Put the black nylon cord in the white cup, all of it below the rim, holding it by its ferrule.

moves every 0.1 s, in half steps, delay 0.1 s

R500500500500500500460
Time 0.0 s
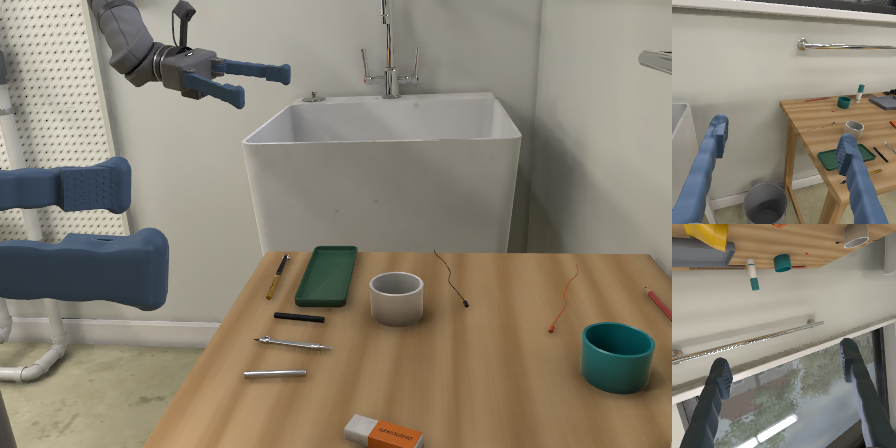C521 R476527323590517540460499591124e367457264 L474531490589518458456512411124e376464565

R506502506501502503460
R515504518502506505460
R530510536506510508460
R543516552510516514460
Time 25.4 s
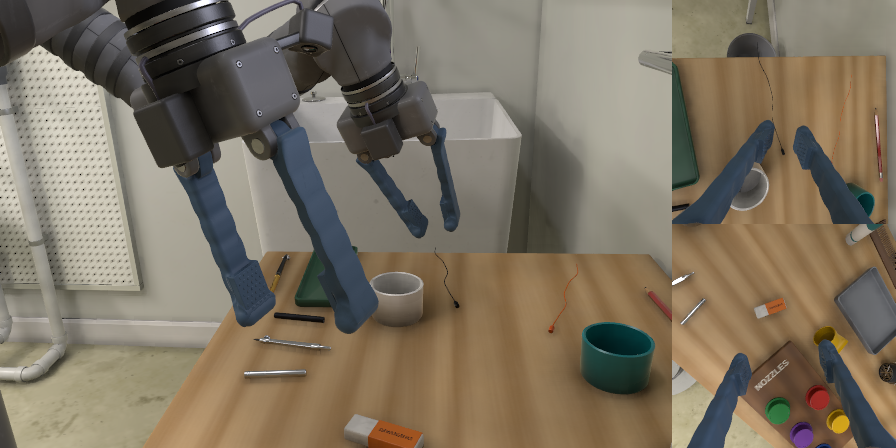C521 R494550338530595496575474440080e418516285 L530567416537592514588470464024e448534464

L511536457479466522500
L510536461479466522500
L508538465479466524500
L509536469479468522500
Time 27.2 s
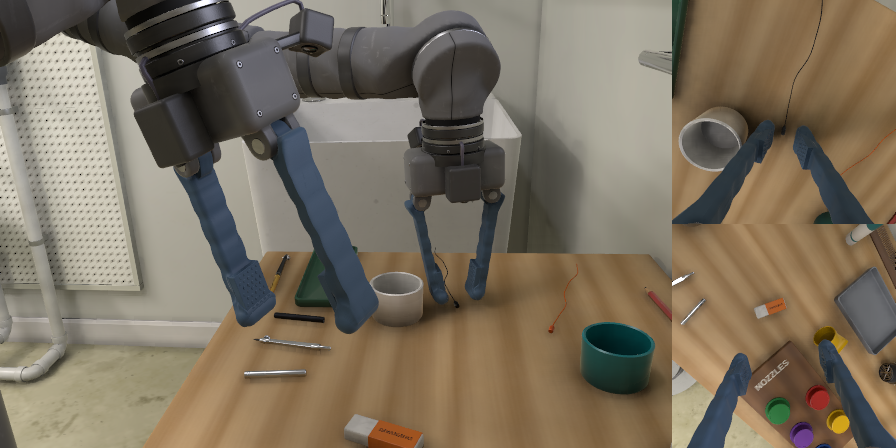C521 R494550338530595496575474440080e418516285 L533583403504600499600496507024e455509439

hold
L500504500500500500500
L500502500500500500482
hold
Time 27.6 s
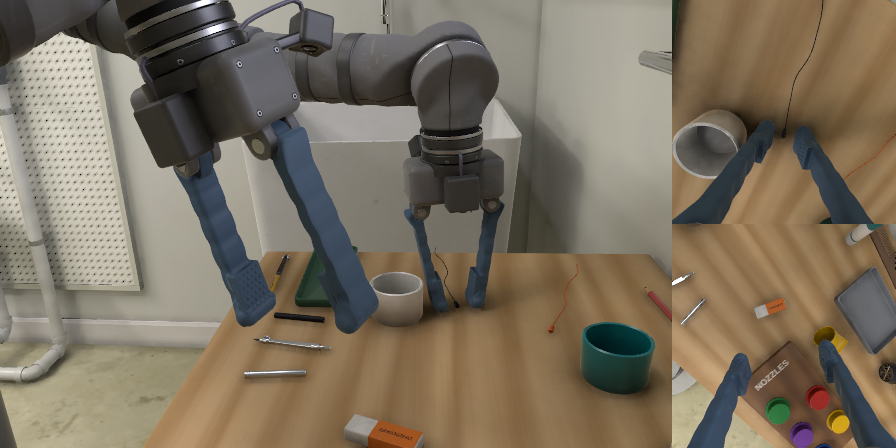C521 R494550338530595496575474440080e418516285 L533585403504600500600496506024e455509439

hold
hold
hold
hold
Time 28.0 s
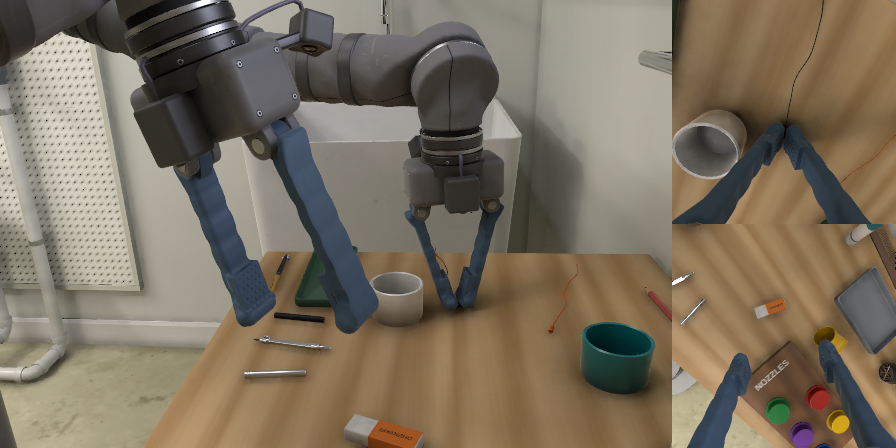C521 R494550338530595496575474440080e418516285 L533585403504600500600496506002e455509439

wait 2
L502504501
L502510501502500501500
L499514502
L497516501
R500502500 L496516501
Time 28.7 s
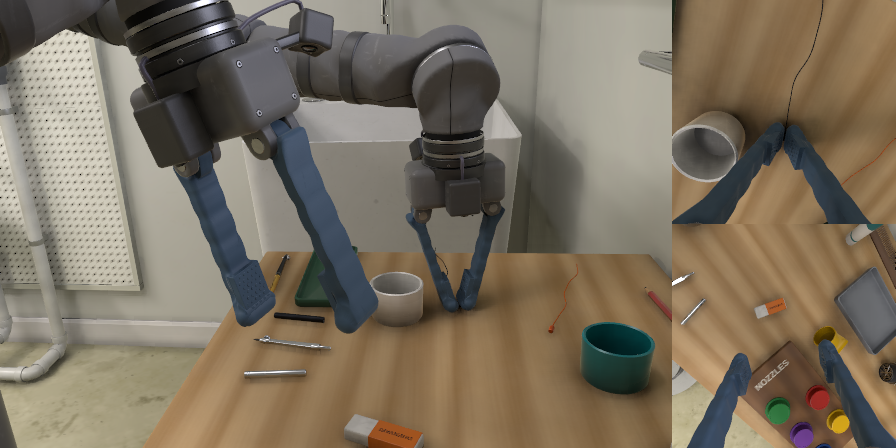C521 R494550338530595496575474440080e418516285 L533586403504600500600496506002e456505438

R500502500
hold
hold
hold
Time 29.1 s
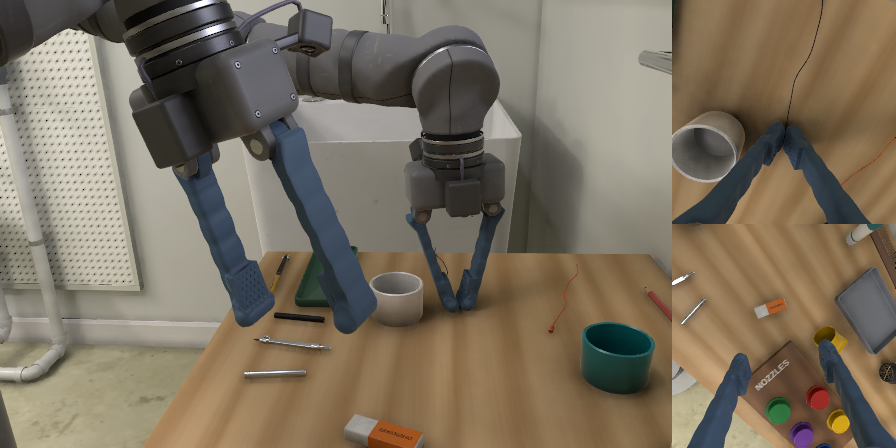C521 R494550338530595496575474440080e418516285 L533586403504600501600496506001e456505438

L497514509499498502500
L496512518
L494512530499496504500e488552517
L493512538501494504500
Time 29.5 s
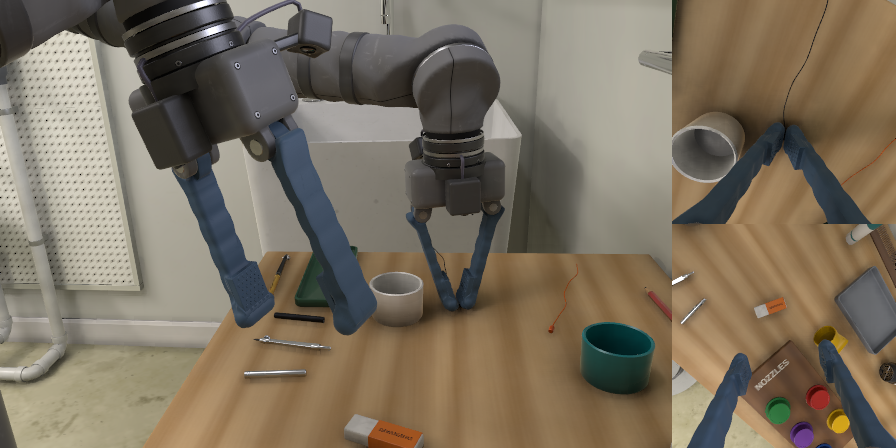C521 R494551338530595496575474440080e418516285 L533586404504600500600496507001e456506438

L493510544500490506500
R500500500 L493510544502488507500
L491510543501488504500
L492510542501490504500
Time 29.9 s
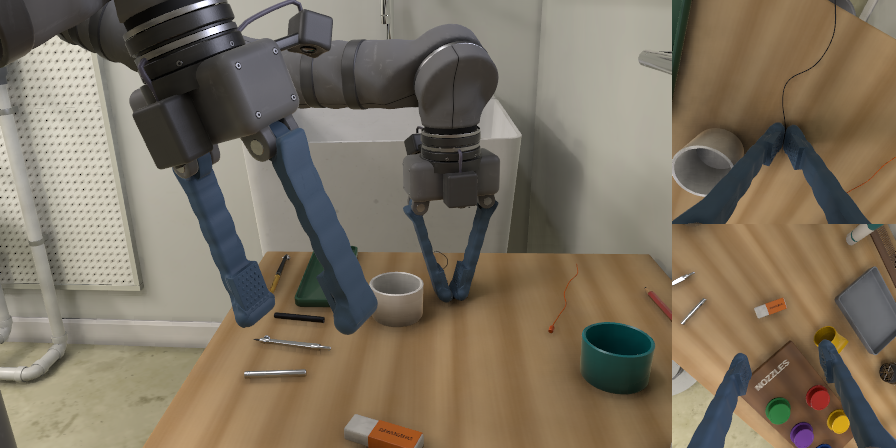C521 R494551338530595496575474440080e418516285 L532586410501600500599499512001e455513442

L491510543501492503500
L491510543
L489510543
L488512545
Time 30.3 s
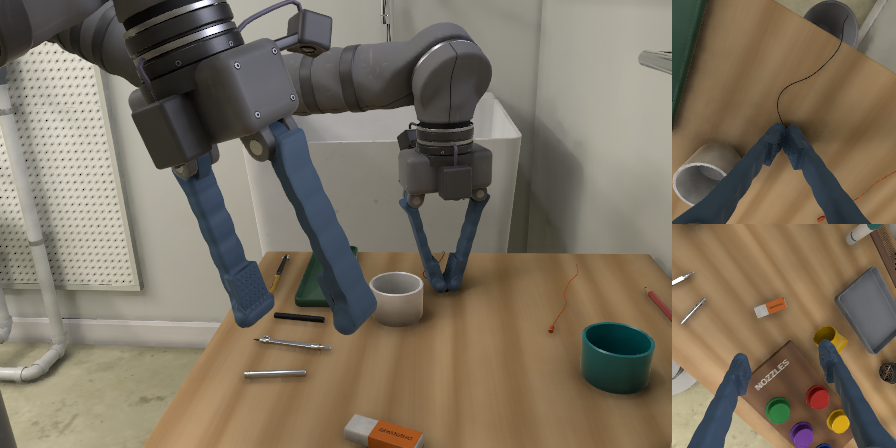C521 R494551338530595496575474440080e418516285 L531586416500600499599500516000e453519445

L491510543
L490510541
L491510543
R502500501 L489510543e492528535
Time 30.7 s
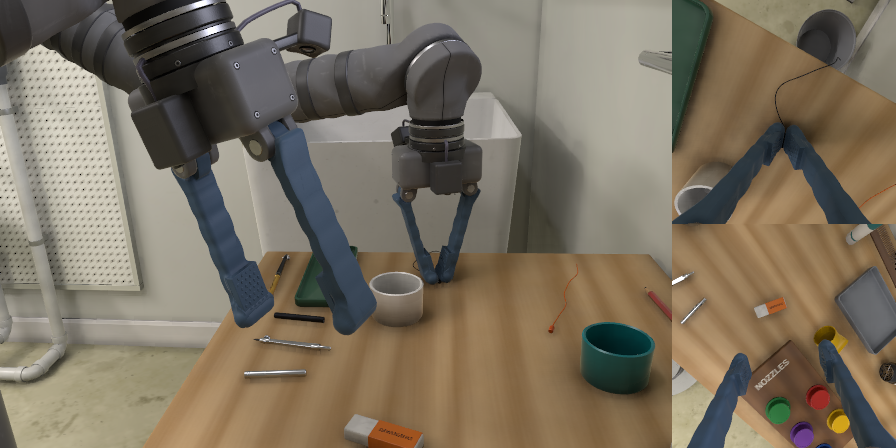C521 R494551338530595496575474440080e418516285 L530586423500600500599500516001e451525450

L491510537
L494510530
L493510519
hold
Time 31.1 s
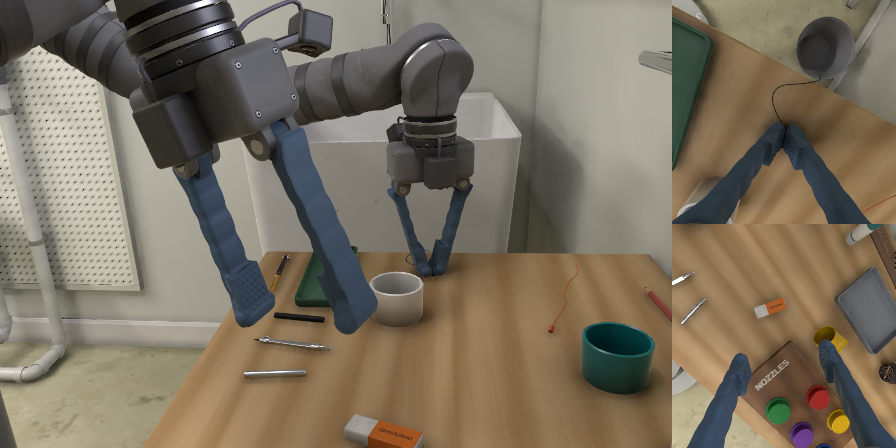C521 R494551338530595496575474440080e418516285 L529586427500600500599500516001e450529454

hold
hold
hold
hold
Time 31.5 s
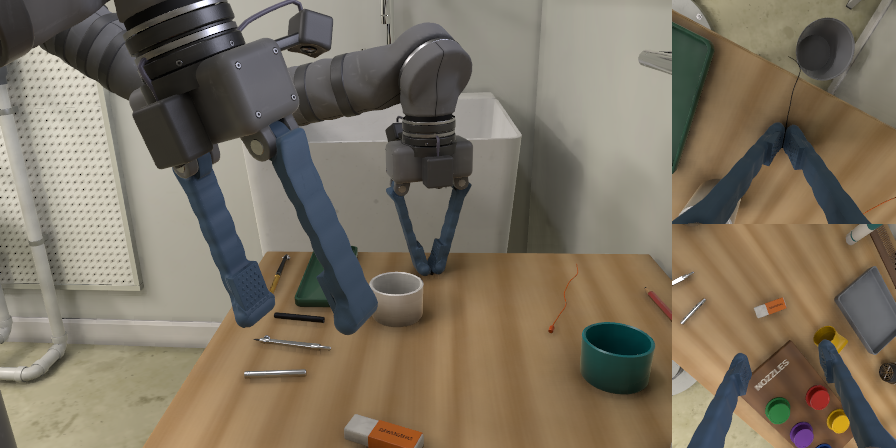C521 R494551338530595496575474440080e418516285 L529586428500600500599500516001e450529455

hold
hold
L499502502
L501496498
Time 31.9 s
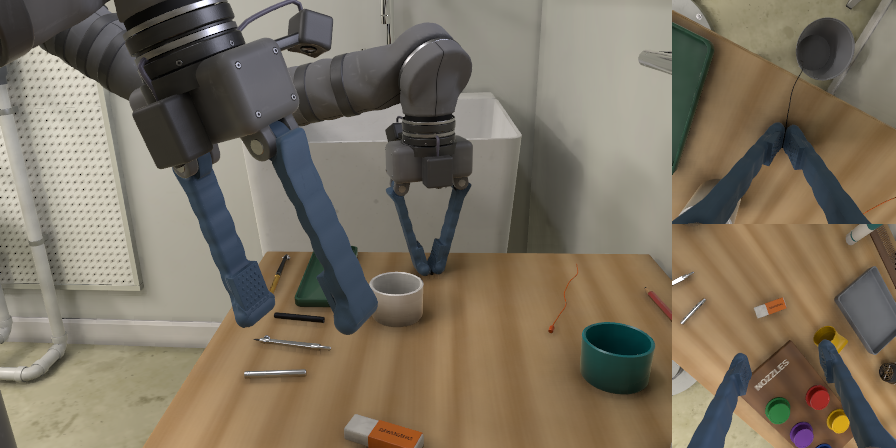C521 R494551338530595496575474440080e418516285 L529586428500600500599500516001e450529455

L501494498
L501490496
hold
hold
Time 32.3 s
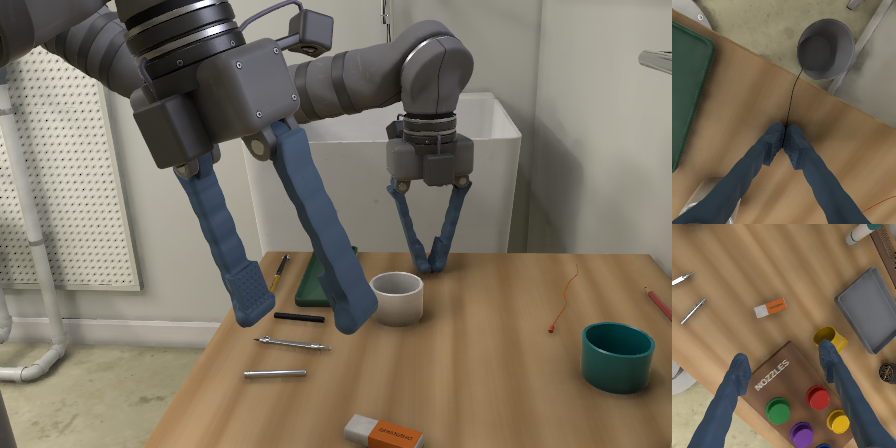C521 R494551338530595496575474440080e418516285 L529585428500600500599500516001e450529455

hold
hold
hold
hold
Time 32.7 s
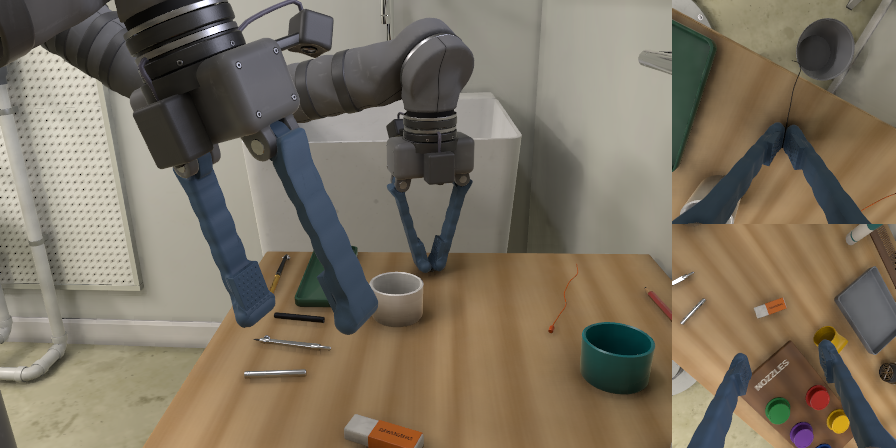C521 R494551338530595496575474440080e418516285 L529585428500600500599500516001e450528455

hold
hold
L496492492
L493482485
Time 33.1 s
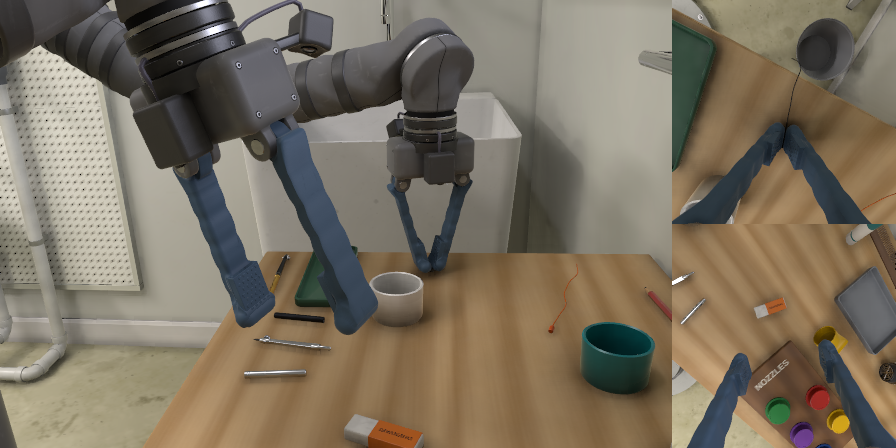C521 R494551338530595496575474440080e418516285 L529585428500600500599500516001e450528455

L490470473
L488458468
L486442461
L484428456e514478496
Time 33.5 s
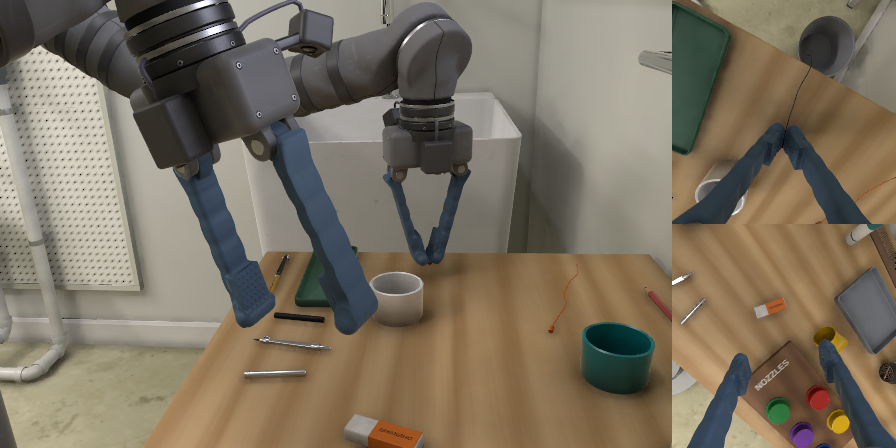C521 R494551338530595496575474440080e418516285 L527580424500600500599500516001e450528454

L485414454e520468499
L485406454e525460501
L485402459
L486402463
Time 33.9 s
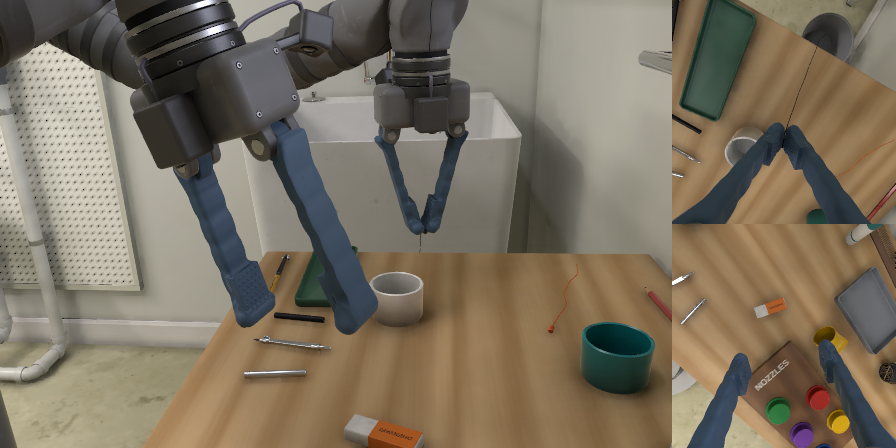C521 R494551338530595496575474440080e418516285 L525565416501600500599499516001e453524453

L489408471
L490416475
L493426478
L494430481
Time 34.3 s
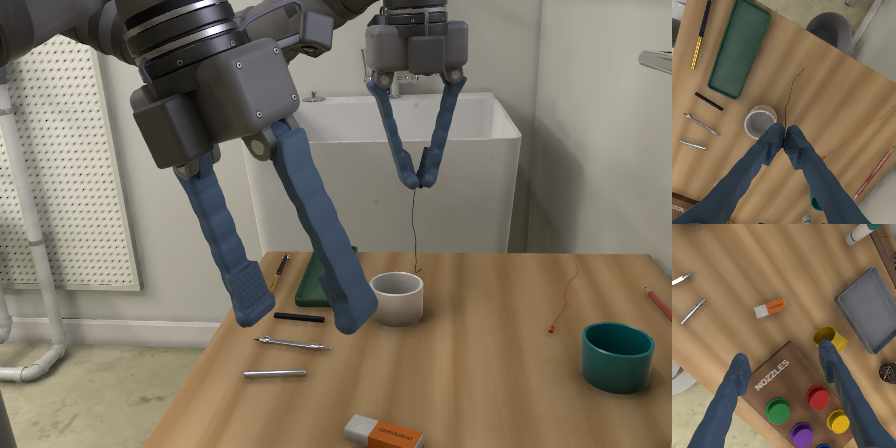C521 R494551338530595496575474440080e418516285 L523550411500600500599500516001e457516454

L494434481
L493436478
L490440475
L488442468
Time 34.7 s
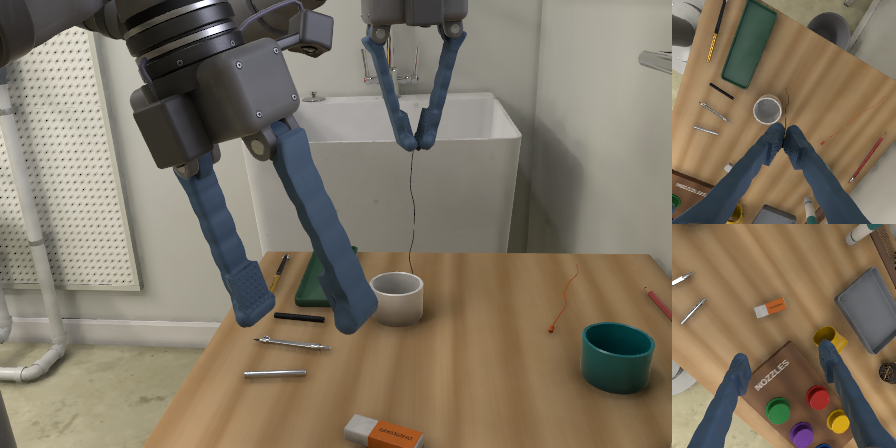C521 R494551338530595496575474440080e418516285 L522538407500600500599500516001e461508454

L486450461
L483460452
L481476446
L481488446
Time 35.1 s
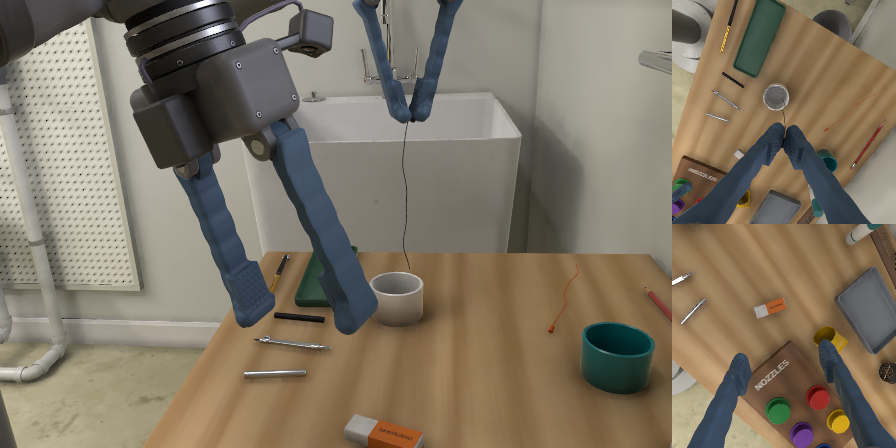C521 R494551338530595496575474440080e418516285 L520531401500600500599500516001e463500452

L483496453
L487500466
L492500480
hold
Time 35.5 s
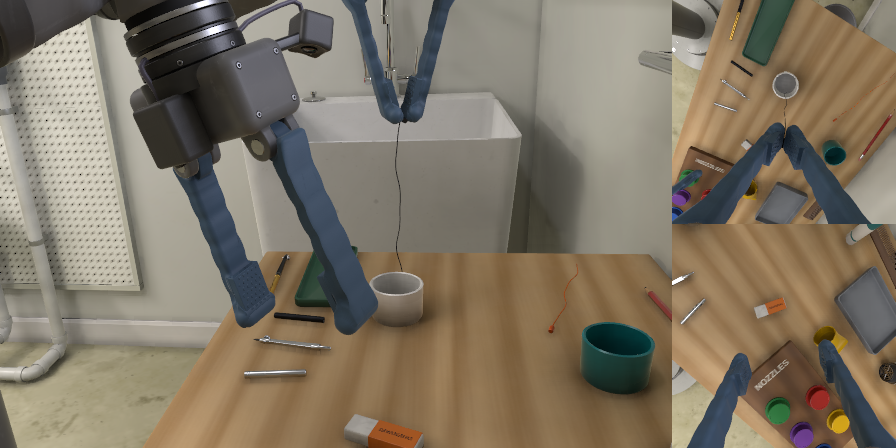C521 R494551338530595496575474440080e418516285 L517529393500600500599500516001e462498446

hold
hold
hold
hold
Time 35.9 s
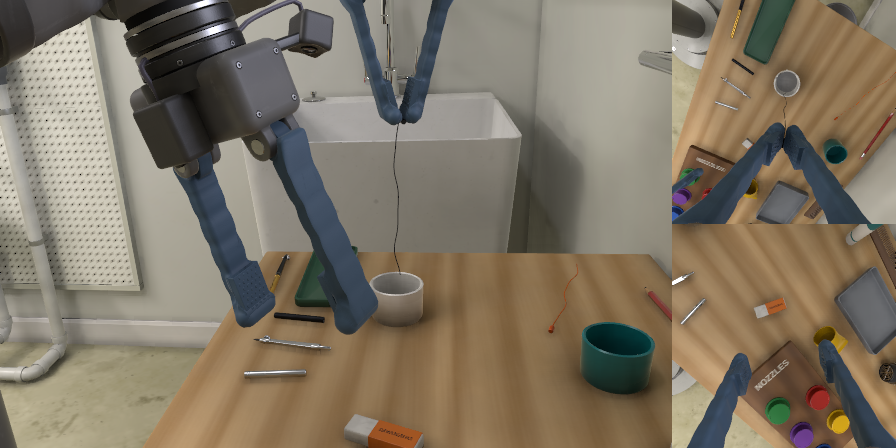C521 R494551338530595496575474440080e418516285 L516529392500600500599500516001e461498445

hold
hold
hold
hold
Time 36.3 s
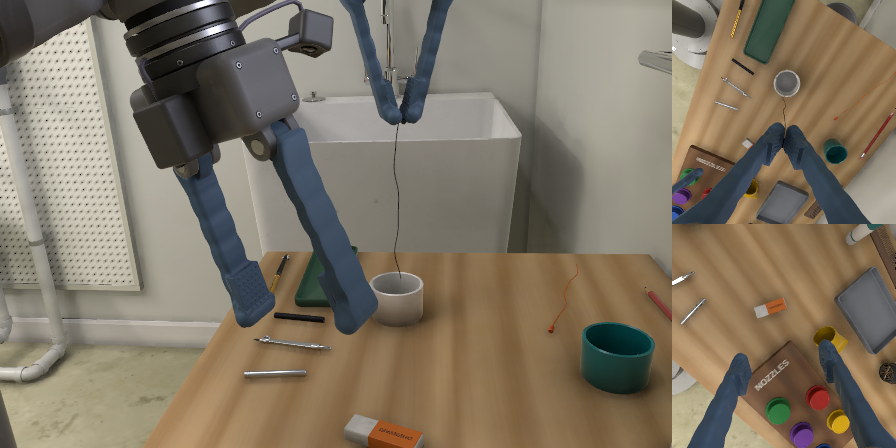C521 R494551338530595496575474440080e418516285 L516529392500600500599500516001e461498445

hold
hold
hold
hold
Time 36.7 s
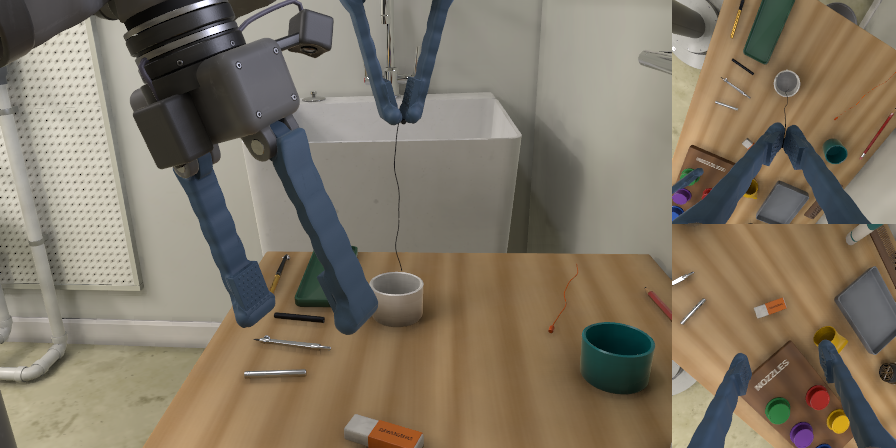C521 R494551338530595496575474440080e418516285 L516529392500600500599500516001e461498445

L498510506
L497520509
L496534511
L497542508500502500500e494532511
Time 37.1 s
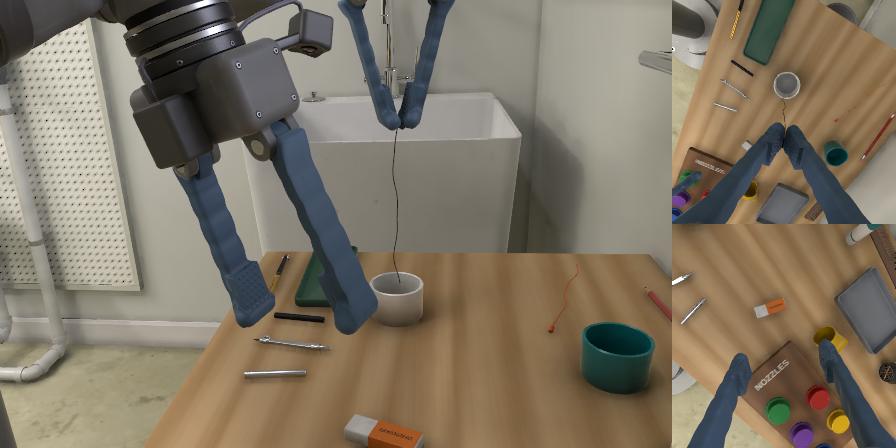C521 R494551338530595496575474440080e418516285 L516531393500600500599500516001e461499446

L498550506500508500500
L498558506500514500500
L496564505500526500500
L495564507500536500500
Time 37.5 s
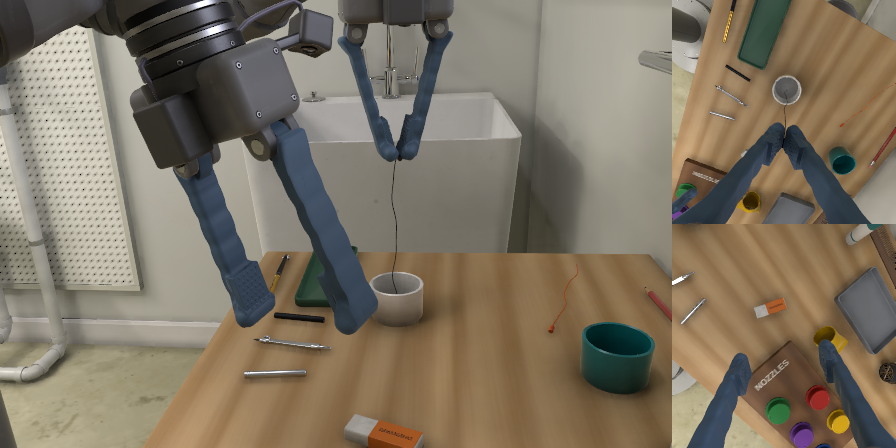C521 R494551338530595496575474440080e418516285 L516540394500600500599500511001e460505447

L494558504500542500500
L492548504500546500500
L492538499500548500500
L492534499501548498500
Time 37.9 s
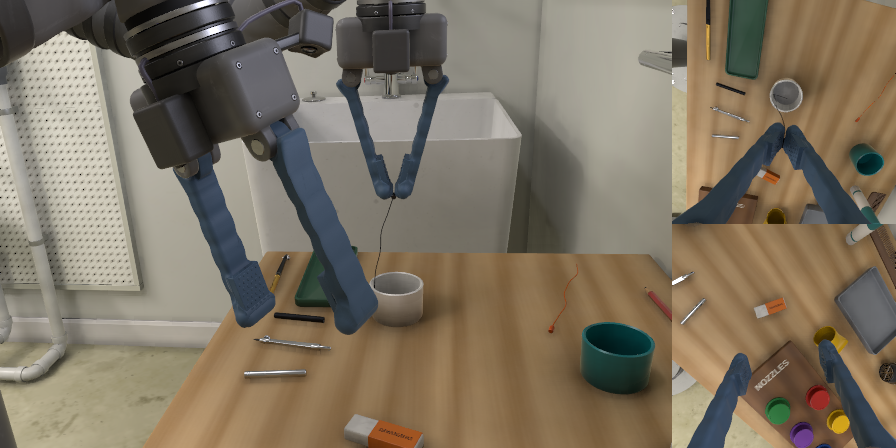C521 R494551338530595496575474440080e418516285 L514549395500600500599500486001e457512448

L490532499500548500500
L489534500500548500500
L489534500500548500500
L489536500500548500500
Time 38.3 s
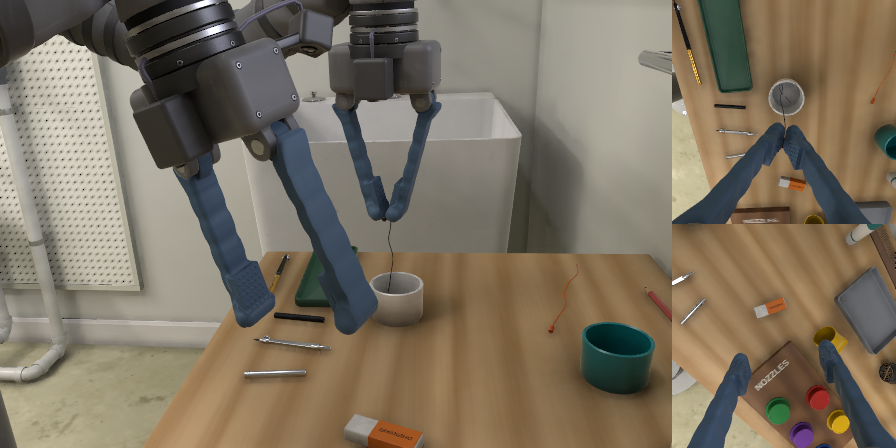C521 R494551338530595496575474440080e418516285 L513555395500600500591500459001e456516449

L487536500500548500500
L487536502500548500500e484530503
L487534502498548499500e484530503
L488534504498548499500e482532502
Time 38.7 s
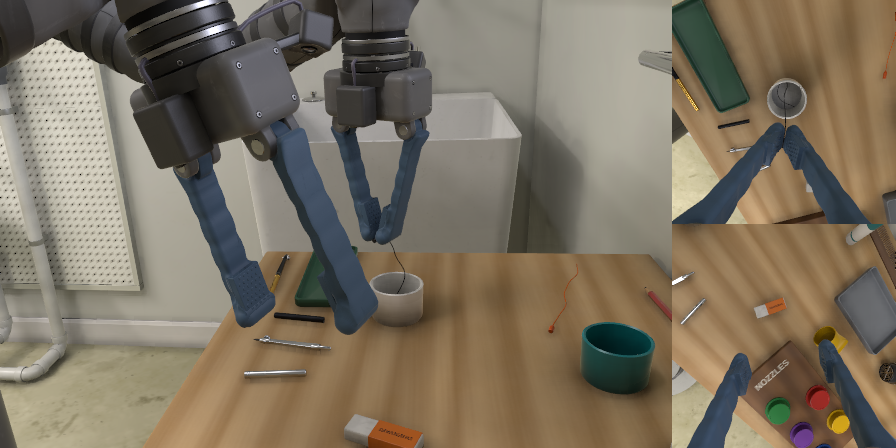C521 R494551338530595496575474440080e418516285 L511561395500600500576500435001e454520451

L489532507500548500500e484528503
L488532509500548500500e485526505
L489530507500548500500e485524505
L490528509500548500500e487524508
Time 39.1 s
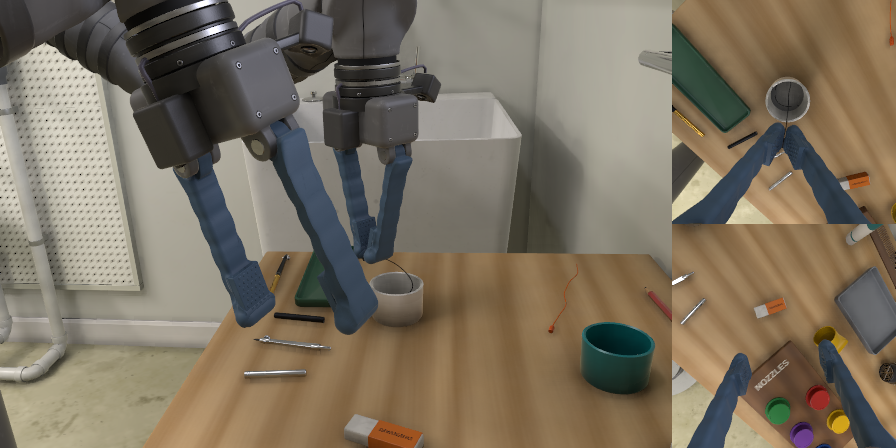C521 R494551338530595496575474440080e418516285 L509566396500600500557500418001e451525451

L492526510500548500500e488520509
L493526513500548500500e487520506
L500522513500548500500e491516507
L505520515500548500500e492512504
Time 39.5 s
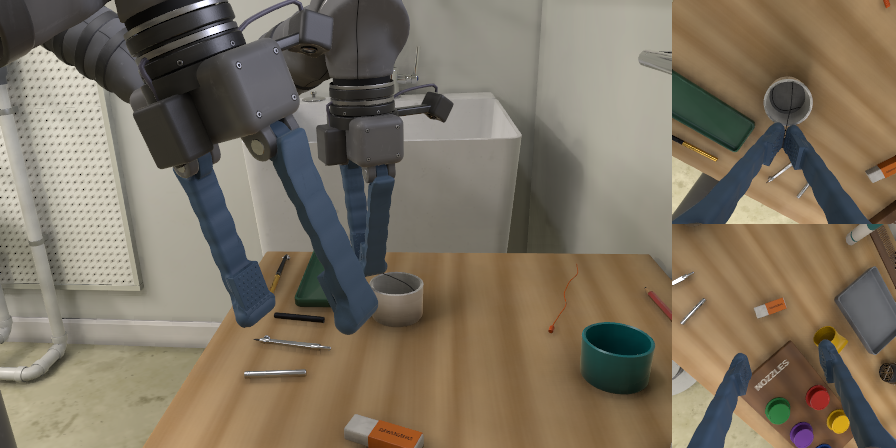C521 R494551338530595496575474440080e418516285 L508571398500600500528500404001e449529453

L514518514500546500500e496506499
L521516512500546500500e497500490
L529512508500548500500e500492483
L532508505501548498500e505486480
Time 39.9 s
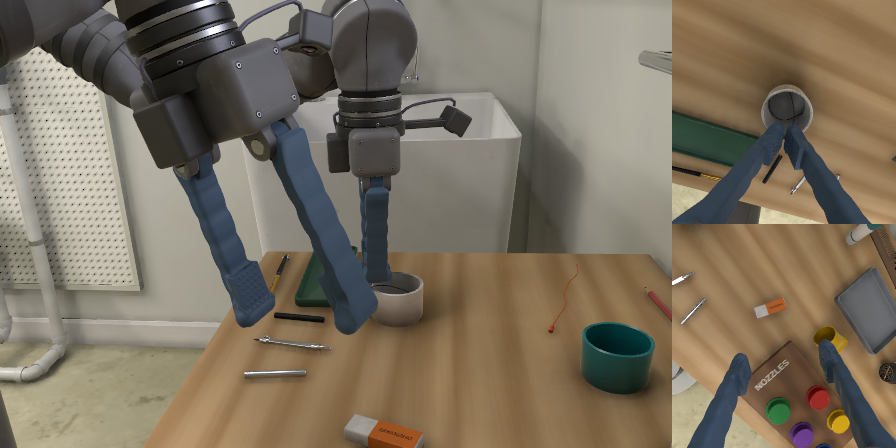C521 R494551338530595496575474440080e418516285 L510574400500600500501500400002e448530453

L527506501501540498500e503486484
hold
hold
hold
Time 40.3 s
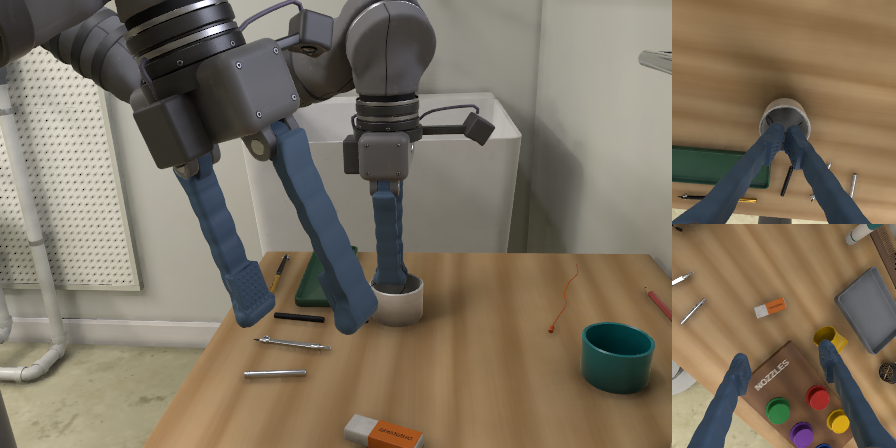C521 R494551338530595496575474440080e418516285 L514575400500600500481500402002e449528450

hold
R500500500500500500460 L500496500500492500500
R500500500500500500460 L498490499500482500522
R500500500500500500460 L497482497500468500500
L493480495500460500500
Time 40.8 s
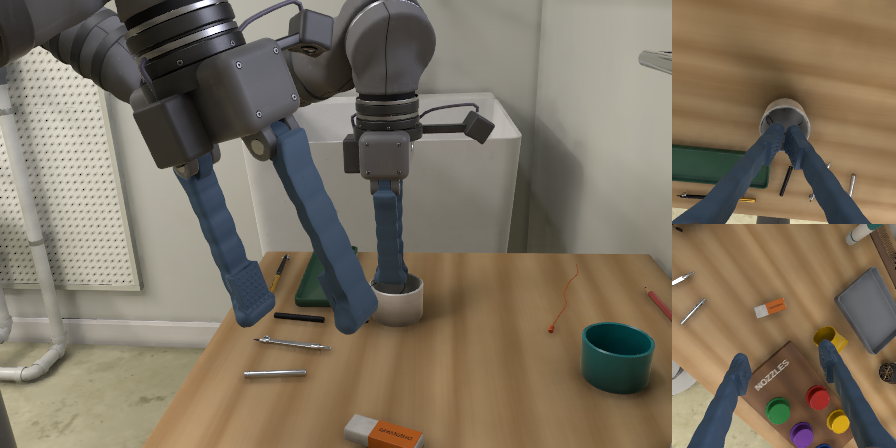C521 R494551338530595496575474440080e418516285 L514575400500600500482500402002e449528450

R500500500500500500460 L487480493500454500500
R500500500500500500483 L484484490500452500500
L479486486500452500500
L476488485500452500500
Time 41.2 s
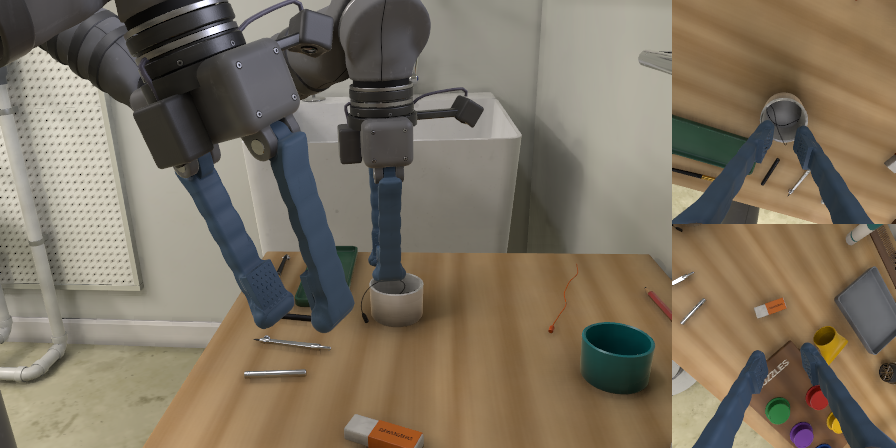C521 R494551338530595496575474440040e418516285 L512571399500600500509500400024e448529448

L473490482500452500500
L469494480501454503500
L471496481501460503500
L476498485502470501500e493506495
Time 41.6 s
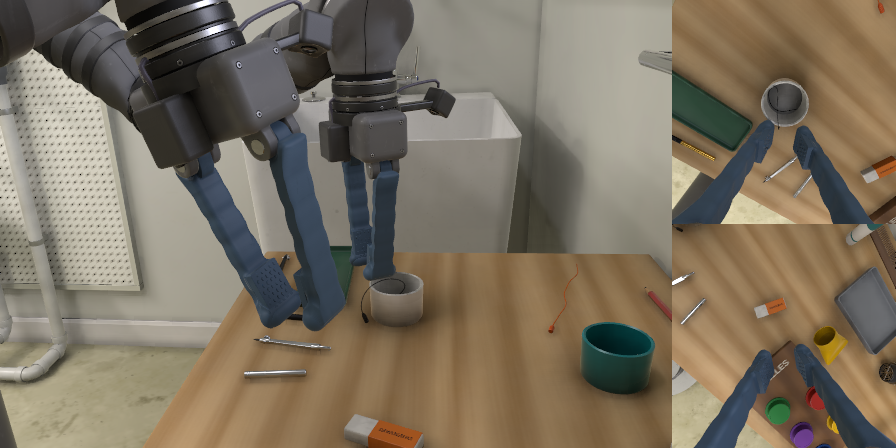C521 R494551338530595496575474440025e418516285 L508570396501600500536499407024e446531446

L486500491500482500500
hold
hold
hold
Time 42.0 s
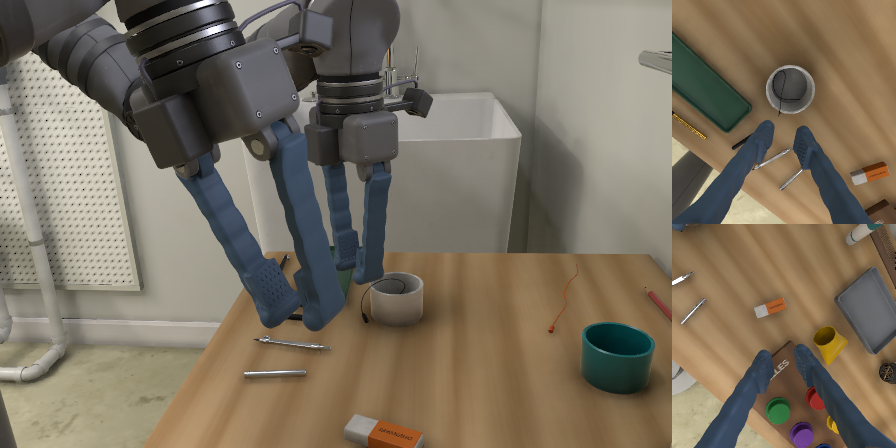C521 R494551338530595496575474440025e418516285 L505569394500600500549500413024e445532446

hold
L498510506500508500500
L496524511500514500492
L495540513500518500500
L497550509500518500500
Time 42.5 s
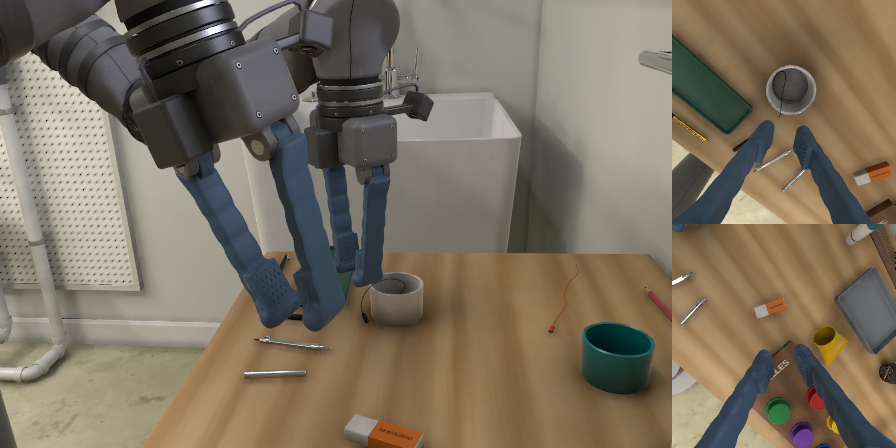C521 R494551338530595496575474440025e418516285 L505571395500600500546500411024e444533446

L499554504500518500500
L499556502500514500500
L500552500500512500500
L500544500
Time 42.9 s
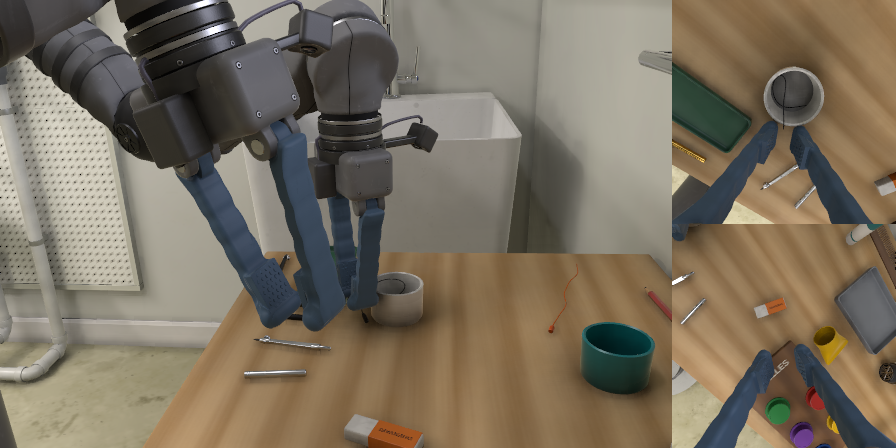C521 R494551338530595496575474440025e418516285 L504580396499600500537500407016e441536445

L500528500501504498500
L500514500501502498500
hold
L500500500500500500490
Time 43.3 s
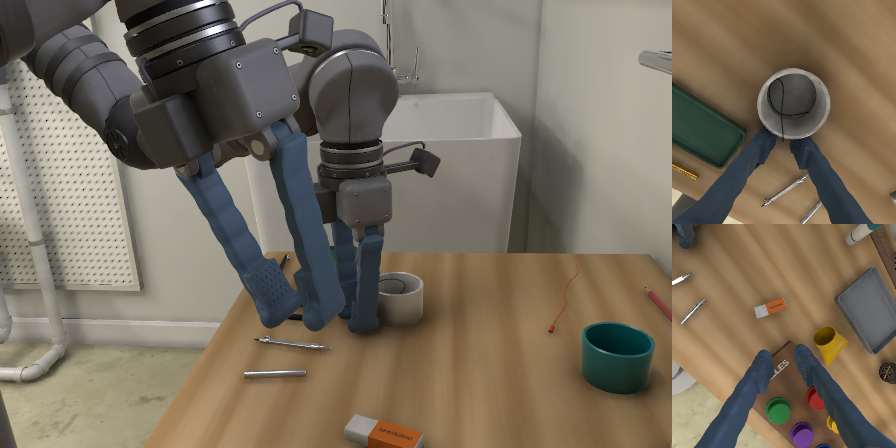C521 R494551338530595496575474440025e418516285 L504585396500600500533500406016e438538444

L500500500
hold
hold
hold
hold
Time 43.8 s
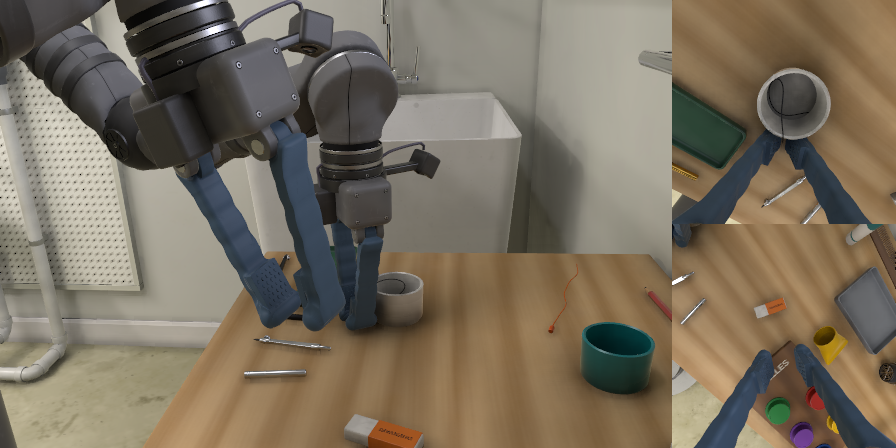C521 R494551338530595496575474440025e418516285 L504586396500600500533500406004e438538444

hold
hold
L500490500
L500476500501502498500e512496515
L502460501
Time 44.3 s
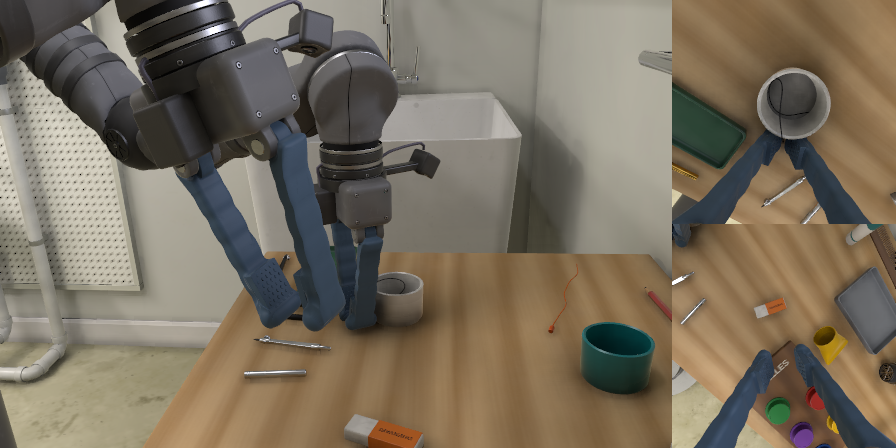C521 R494551338530595496575474440025e418516285 L504586396500600500533500406004e438538444

L501450503500500500500
L502450507
L504454514499496502500
L509468522499490504500
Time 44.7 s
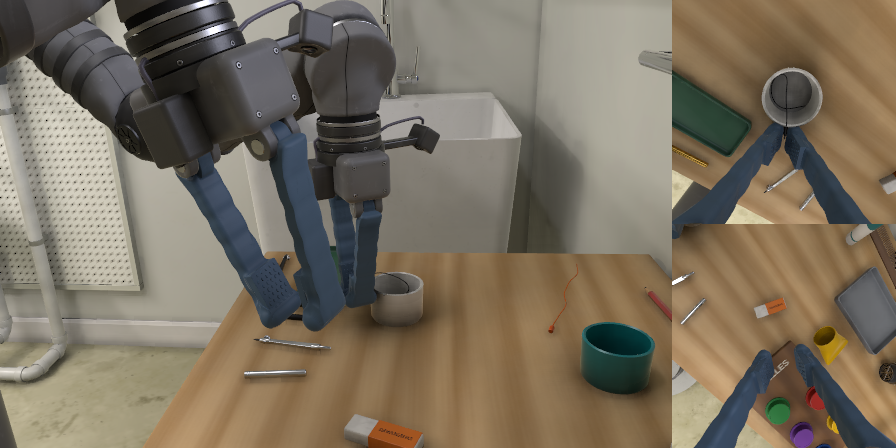C521 R494551338530595496575474440025e418516285 L504578397501600500533500406004e442536447

L514476526499484504500
L522488529499476504500
L529494527499470504500
L533498520499466502500
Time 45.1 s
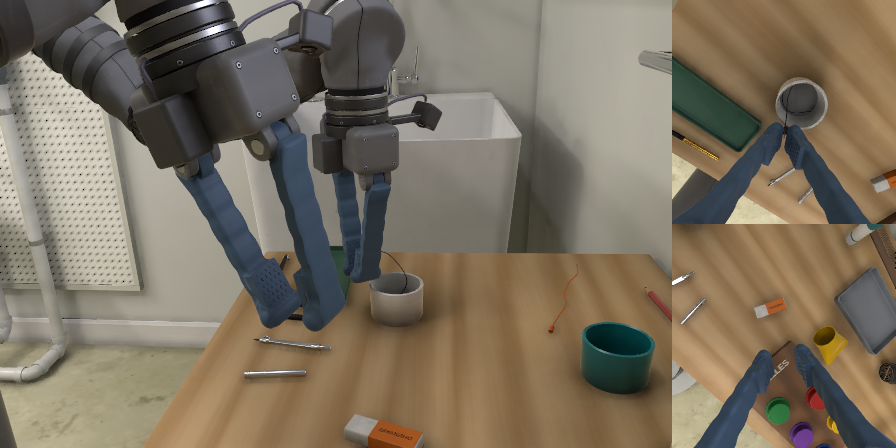C521 R494551338530595496575474440025e418516285 L506573401499600500541500409004e445534450

L535500515499462502500
L532508501501458503500
L529516491501458503500
L519526481502462501500
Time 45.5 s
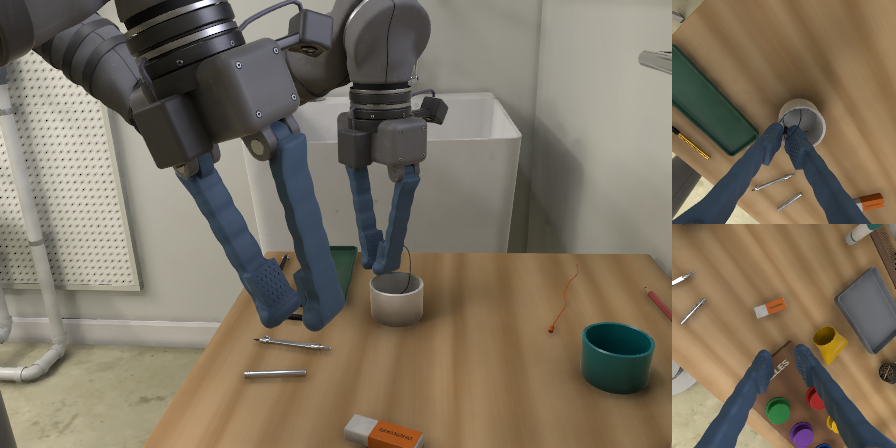C521 R494551338530595496575474440025e418516285 L512573404497600499559500420004e446531447

L513530481502468501500
L505534485501478498500e492498480
L503530491501488498500e496502494
L502520494
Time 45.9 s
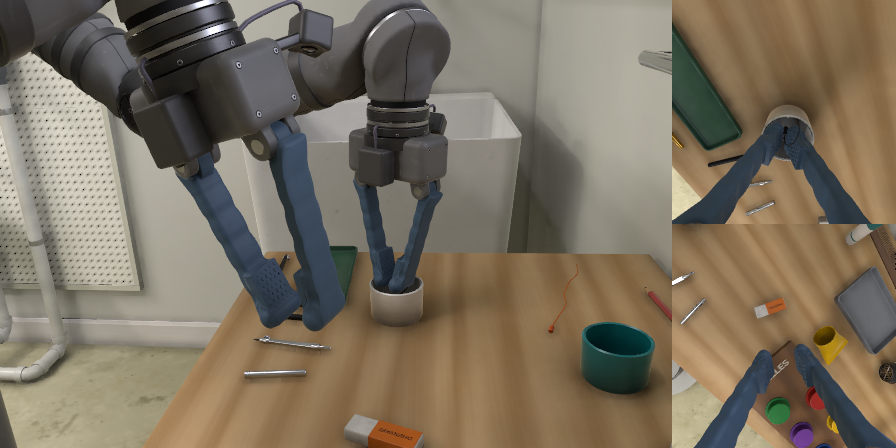C521 R494551338530595496575474440025e418516285 L515578401496600499574502433004e445528440

L501510498
hold
hold
hold
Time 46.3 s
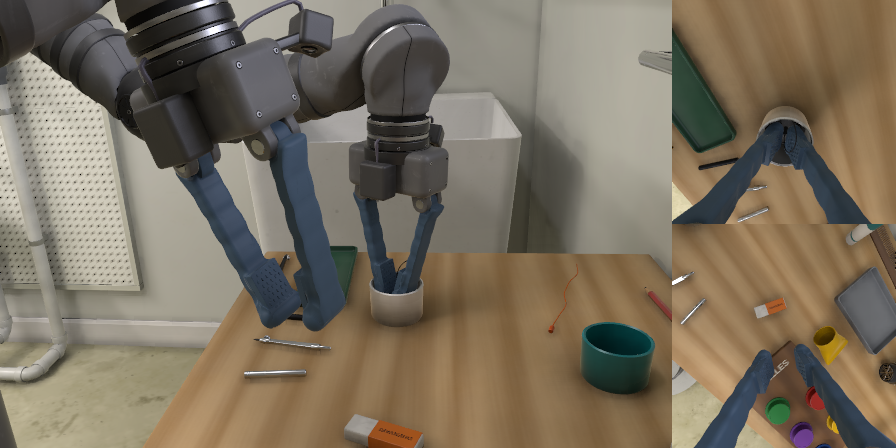C521 R494551338530595496575474440025e418516285 L515580400497600499575502434004e445529440

L500500500500500500503
hold
L501498498
L499490497
L496480494
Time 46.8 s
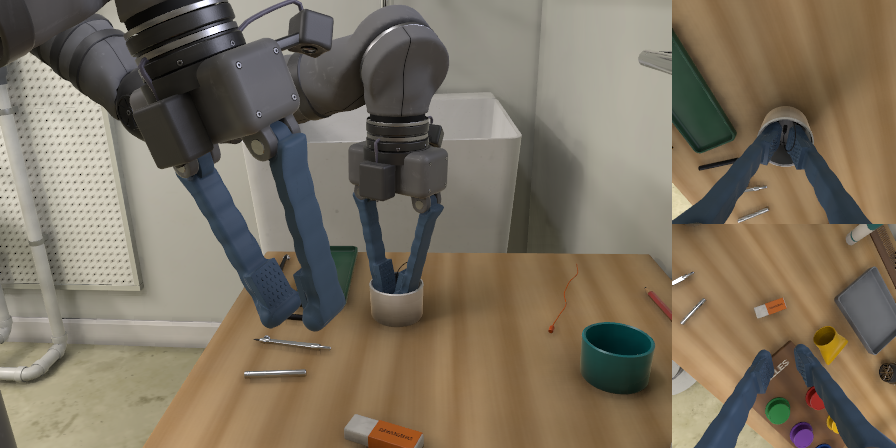C521 R494551338530595496575474440025e418516285 L515580400497600499575502434008e444529440

L491466490
L490456488
L488448485
L490448488
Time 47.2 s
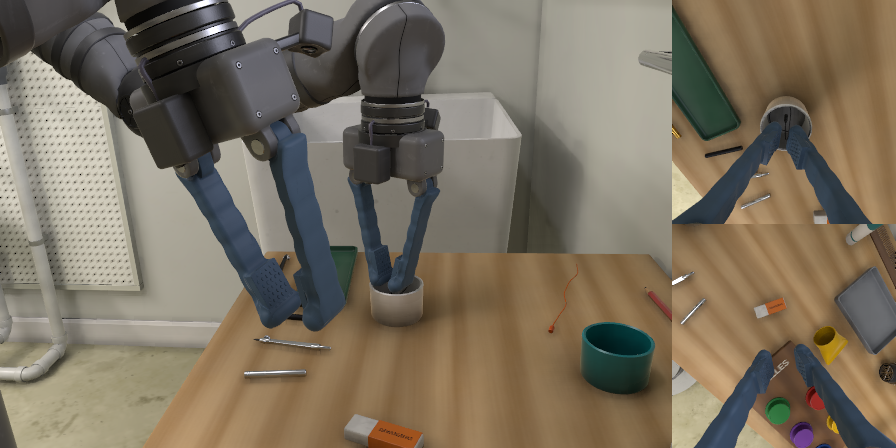C521 R494551338530595496575474440025e418516285 L514575398497600499575501434008e445528441

L491456490
L494466494
L497480497
hold
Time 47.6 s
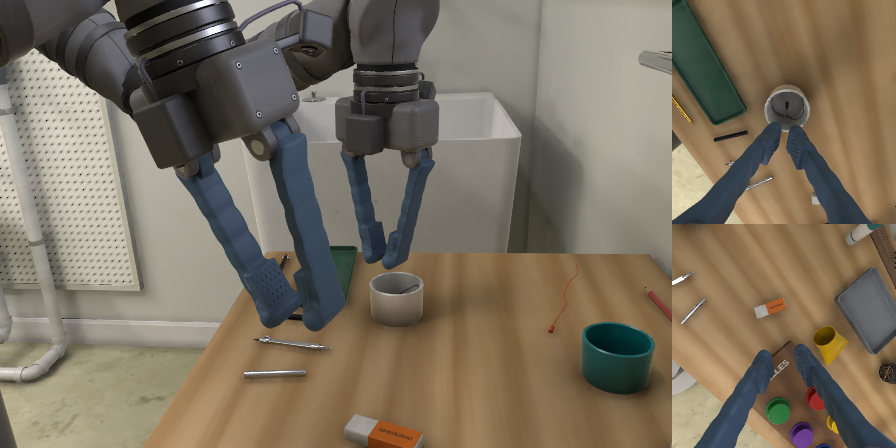C521 R494551338530595496575474440025e418516285 L512567397497600499575501434008e447526441

hold
hold
hold
hold
